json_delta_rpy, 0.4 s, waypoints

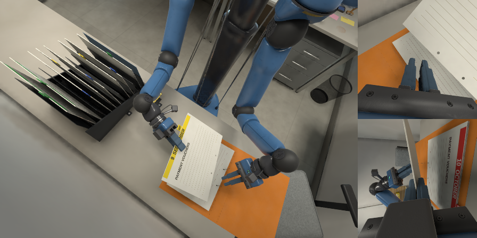R 534 223 143, 2 95 -30, 25 -30 -92, 6. L 488 443 105, 59 -24 -77, -49 -87 -10, 13. Base. Camera 681 260 760, -34 -19 -92, -69 71 11

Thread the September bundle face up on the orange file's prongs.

{"right": {"position": {"x": -7.3, "y": 20.1, "z": -22.9}, "rotation": {"roll": 7.2, "pitch": 9.7, "yaw": -8.5}, "grip": 0.00}, "left": {"position": {"x": -24.4, "y": 30.3, "z": -18.1}, "rotation": {"roll": 6.8, "pitch": 3.4, "yaw": 7.8}}, "base": {"forward": 0.0, "left": -0.1, "turn_left": 0.0}}
